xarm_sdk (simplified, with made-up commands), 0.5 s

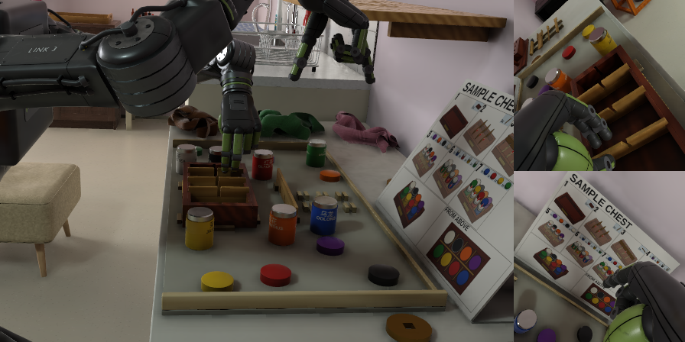R 580 -181 1072, 0 0 -100, 100 0 0, 72, tips 15 -12 123, 15 105 124, 6 43 75, -10 40 66, -21 39 60. L 449 46 852, -1 2 -100, -4 100 2, 14, tips 15 -32 124, 24 -62 126, 6 -61 125, -10 -42 57, -22 -41 52. Base. Camera 347 -1031 1208, 14 94 -32, 99 -12 6
right.set_servo_cartesian([579.6, -181.3, 1071.9, -179.9, 0.0, 90.0])
right.set_gripper_position(634)
right.move_thumb(15.1, -12.3, 123.0)
right.move_index(15.1, 105.4, 123.7)
right.move_middle(6.0, 43.3, 74.6)
right.move_ring(-10.3, 39.9, 65.9)
right.move_little(-21.4, 38.8, 59.6)
left.set_servo_cartesian([448.7, 46.2, 852.3, 178.8, -0.7, -177.6])
left.set_gripper_position(125)
left.move_thumb(14.9, -32.5, 124.1)
left.move_index(24.4, -62.3, 125.9)
left.move_middle(6.3, -61.0, 125.0)
left.move_ring(-10.2, -42.1, 57.1)
left.move_little(-22.1, -41.2, 52.1)
base.move(0.0, 0.0, 0.0)

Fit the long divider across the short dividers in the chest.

right.set_servo_cartesian([579.6, -181.4, 1071.9, -179.9, 0.0, 90.0])
right.set_gripper_position(636)
right.move_thumb(14.9, -11.9, 123.1)
right.move_index(15.4, 105.7, 124.2)
right.move_middle(6.0, 43.8, 74.6)
right.move_ring(-10.4, 40.0, 65.8)
right.move_little(-20.9, 38.7, 60.0)
left.set_servo_cartesian([487.6, 19.5, 869.6, 179.0, -0.3, -144.4])
left.set_gripper_position(143)
left.move_thumb(14.9, -31.5, 124.1)
left.move_index(24.3, -62.4, 125.8)
left.move_middle(6.3, -63.1, 125.5)
left.move_ring(-10.2, -41.0, 64.0)
left.move_little(-21.6, -39.6, 58.3)
base.move(-0.1, 0.1, 0.0)
